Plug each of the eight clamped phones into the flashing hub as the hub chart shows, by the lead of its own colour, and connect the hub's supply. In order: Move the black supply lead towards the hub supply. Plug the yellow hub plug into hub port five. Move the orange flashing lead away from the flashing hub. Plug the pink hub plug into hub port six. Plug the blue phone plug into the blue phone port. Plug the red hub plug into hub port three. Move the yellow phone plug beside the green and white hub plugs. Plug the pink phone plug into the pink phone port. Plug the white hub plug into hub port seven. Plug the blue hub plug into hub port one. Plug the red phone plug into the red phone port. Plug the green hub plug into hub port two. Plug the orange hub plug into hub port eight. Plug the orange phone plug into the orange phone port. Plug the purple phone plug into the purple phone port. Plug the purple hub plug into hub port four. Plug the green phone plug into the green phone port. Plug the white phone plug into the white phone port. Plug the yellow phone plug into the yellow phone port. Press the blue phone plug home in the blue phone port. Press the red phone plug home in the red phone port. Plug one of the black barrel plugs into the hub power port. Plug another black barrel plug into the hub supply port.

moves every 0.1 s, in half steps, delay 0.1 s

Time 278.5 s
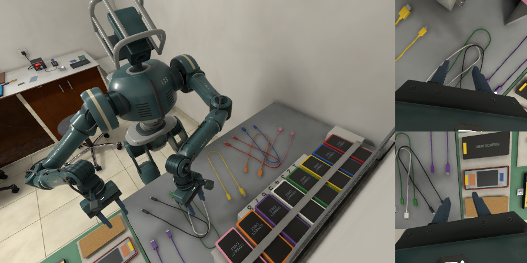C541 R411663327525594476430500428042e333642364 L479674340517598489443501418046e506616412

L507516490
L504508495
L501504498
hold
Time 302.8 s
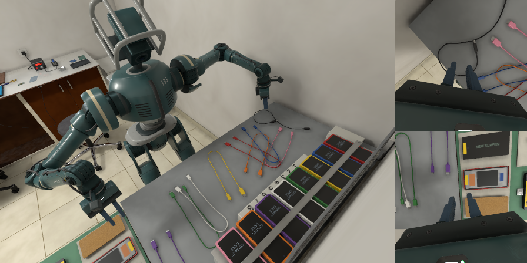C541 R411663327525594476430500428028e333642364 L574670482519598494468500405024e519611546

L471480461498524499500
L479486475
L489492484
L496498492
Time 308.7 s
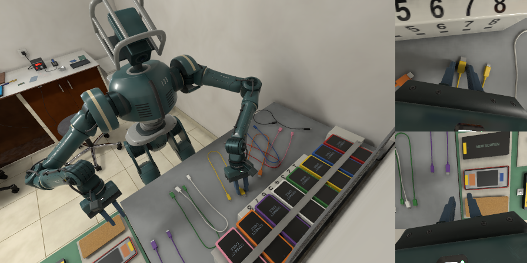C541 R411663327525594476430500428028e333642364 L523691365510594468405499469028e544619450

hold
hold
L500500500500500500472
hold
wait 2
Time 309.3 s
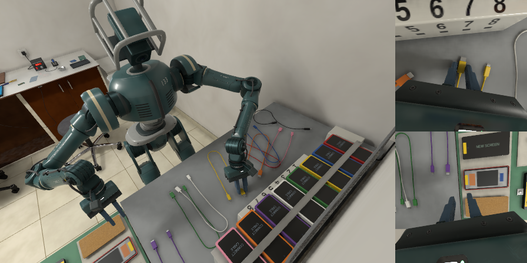C541 R411663327525594476430500428028e333642364 L523691365510594467405499469016e544619450

hold
hold
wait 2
L500480500
L502460504500496500500
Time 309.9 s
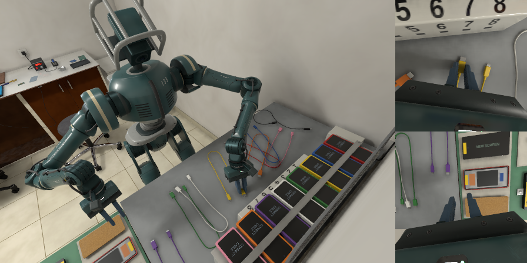C541 R411663327525594476430500428028e333642364 L523691365510594468405500469015e544619450

L511442518500484500500
L526440539500472500500
L542460561500462500500
L552490571500460500500e520486560
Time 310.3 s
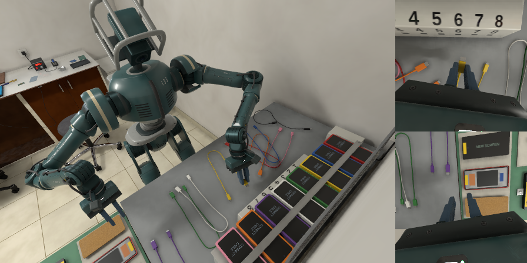C541 R411663327525594476430500428028e333642364 L528679373516594470413500451015e548613458

L553518539500472500500
L548534503501486498500
L532528484503494500500
L519512481
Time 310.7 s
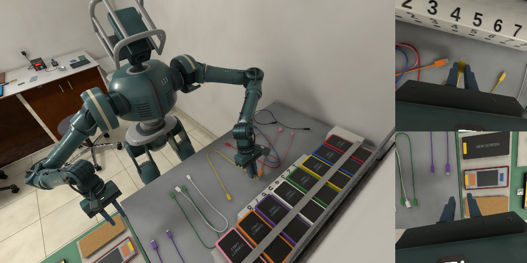C541 R411663327525594476430500428028e333642364 L537683377521594473420500440015e549614462

L510502487
L505500494
hold
L501500498
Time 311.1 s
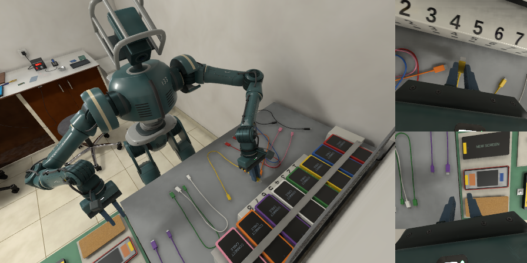C541 R411663327525594476430500428028e333642364 L539684375521594473420500439015e549615460

hold
hold
L504504478
L507506460497500500500
L509506462
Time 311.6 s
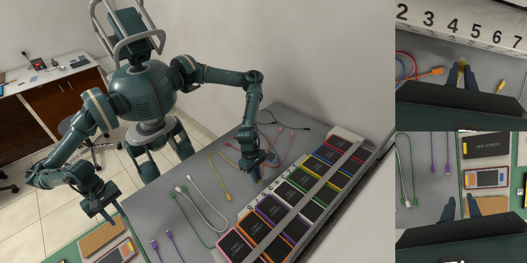C541 R411663327525594476430500428028e333642364 L540685370520594472420500439015e547616456

L508504476
L506502489500500500500
hold
hold
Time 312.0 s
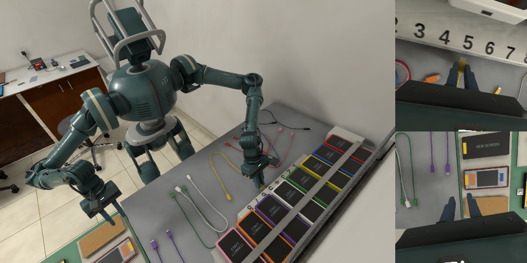C541 R411663327525594476430500428028e333642364 L541685367520594472420499439015e546616454

hold
L501500498
L504500495
L505500494
L506500492
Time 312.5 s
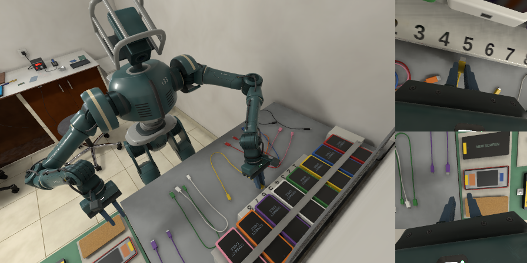C541 R411663327525594476430500428028e333642364 L542685366520594472420499439015e546616453

L507500490
L507500490
L508500493
L509498492
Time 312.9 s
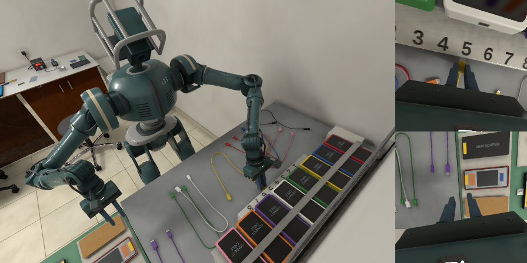C541 R411663327525594476430500428028e333642364 L543685365520594472420499440015e546617452

L508498489
L511500486
L512500484
L513500482
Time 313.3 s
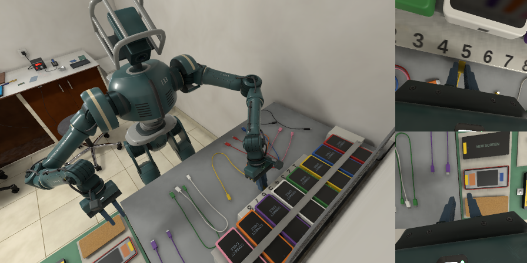C541 R411663328525594476430500428028e333642364 L544685363520594473420500439015e545617451

L510500487498500499500
L506500492
L502500497
L500500500497500498500
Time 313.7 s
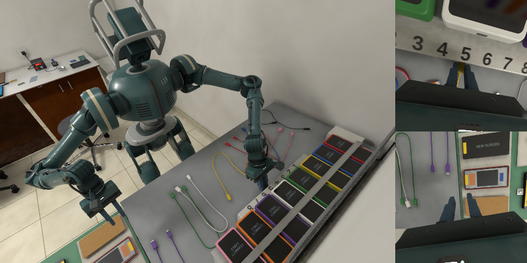C541 R411663328525594476430500428028e333642364 L544685363520594474421500439015e545617450

L499500502
hold
L499498502
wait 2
L499498502500500500510
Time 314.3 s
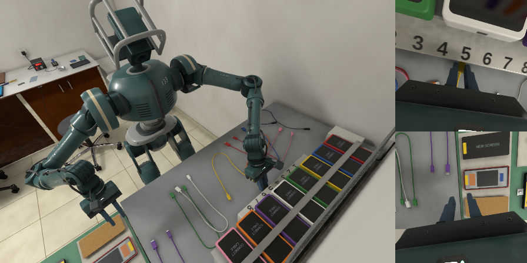C541 R411663327525594476430500428028e333642364 L544685363521594472420500439015e545617451

L499498502500500500509e501490498
Le502492501
hold
L498490503
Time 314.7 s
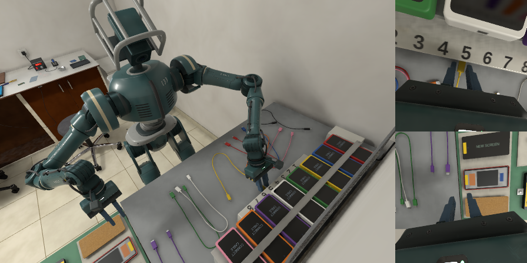C541 R411663327525594476430500428028e333643364 L544685363521594472420500439024e545616451

L494472508
L492454524500504500500
L493448552502512501500
L500456580502524501500
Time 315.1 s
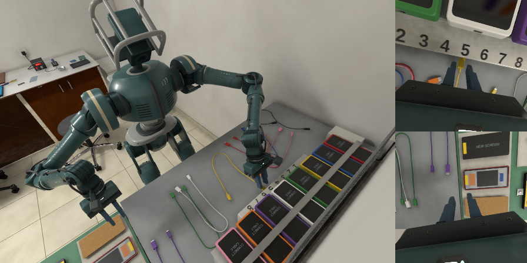C541 R411663327525594476430500428028e333642364 L543680366520594472420500440024e547614454

L510478597503538502500
L515496604506550502500e519486609
L517504602508556503500
L515504598506558502500
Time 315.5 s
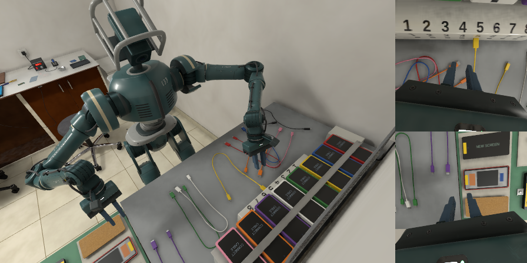C541 R411663327525594476430500428028e333643364 L545674388510595470405500468024e552609480

L514504595506558502500
L515504594507558500500
L515504594508558499500
L514504595508560499500
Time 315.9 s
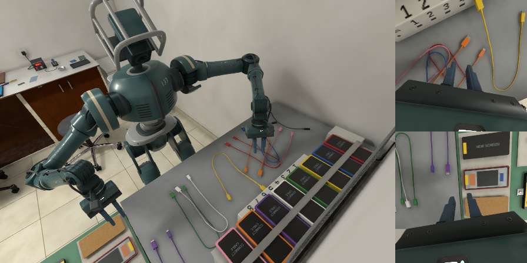C541 R411663327525594476430500428028e333643364 L548674406499596472400500505024e551610496

L516504596508558499500
L516504599506556499500
L517504602506554499500
L516510599504544498500
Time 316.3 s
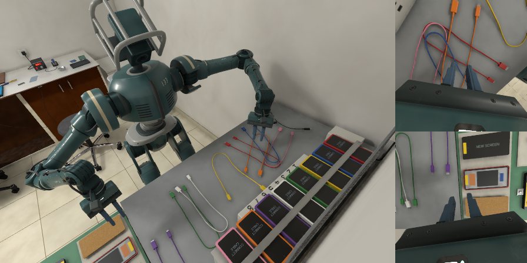C541 R411663327525594476430500428028e333643364 L551675429488597480414500551024e544610516

L514516588504532498500
L510520567504520498500
L506520539
L503516520500502500500
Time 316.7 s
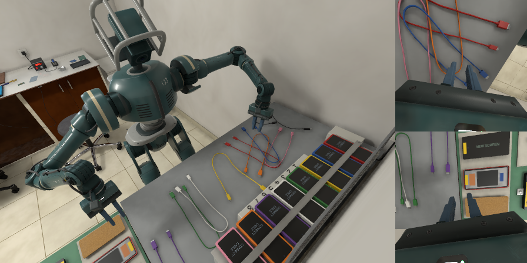C541 R411663327525594476430500428028e333643364 L554678445486598484426500567024e540610524

L501510508
L502506504
hold
hold
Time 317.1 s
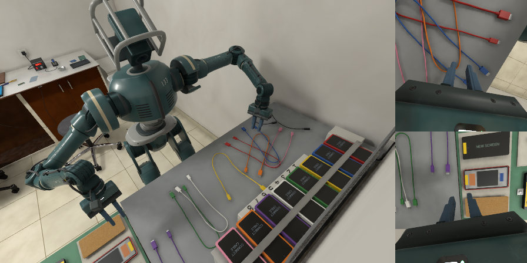C541 R411663327525594476430500428028e333643364 L554680448486598484426500568024e538610526

hold
L500516500501502498492
L503532500501504498500
L506544499500506500500
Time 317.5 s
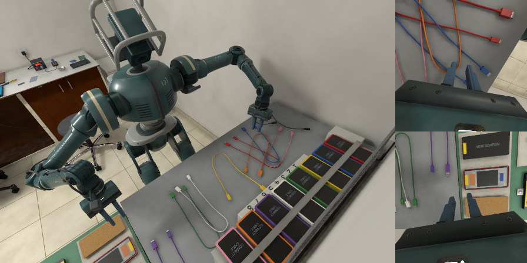C541 R411663327525594476430500428028e333643364 L554683448486598485427500568019e539610525

L504546501500504500500
L502536501
L500522500
L501510498
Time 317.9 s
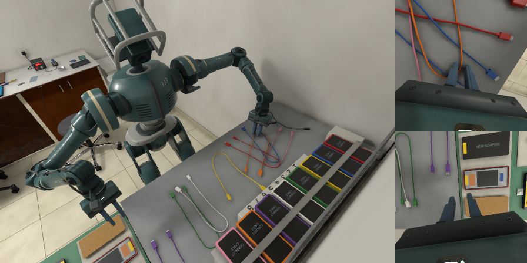C541 R411663327525594476430500428028e333643364 L555691448486598486429500570016e540611523

hold
L502504501500502500484
hold
hold
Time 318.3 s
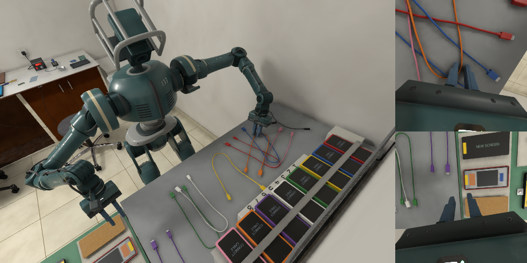C541 R411663327525594476430500428028e333643364 L555691448485598486429500571006e540611523

hold
hold
hold
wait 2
L491494516
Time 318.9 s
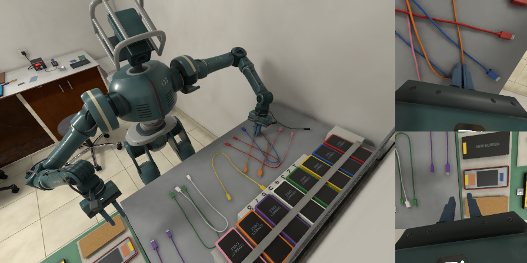C541 R411663327525594476430500428028e333643364 L555691448485598486429500571002e540611523

L481484536
L473474550498498503500
L469470555495496506500
L469468555492494507500
